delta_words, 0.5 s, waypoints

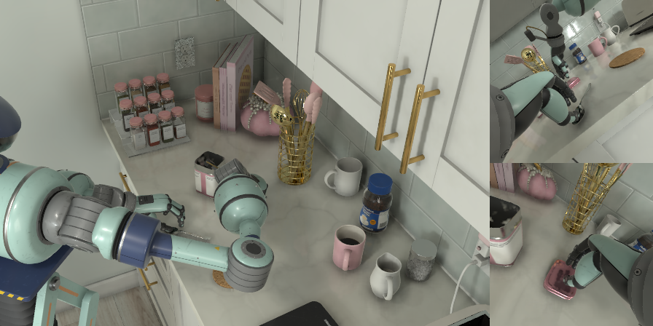R 9 1143 1287, -11 99 12, 75 1 66, 22, tips 15 28 124, 24 65 126, 6 66 125, -10 40 66. L -198 1172 1221, 45 89 12, -86 46 -21, 19, tips 16 -31 124, 23 -66 125, 6 -65 125, -10 -40 66. Camera 1197, 0 61 79, 100 0 0

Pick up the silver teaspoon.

R down 1 tipaway 0 close 1t500500500i500500500m500499500r500501500 L right 1 up 7 away 51 ccw 3 open 7t497507501i500500500m500499500r500500499
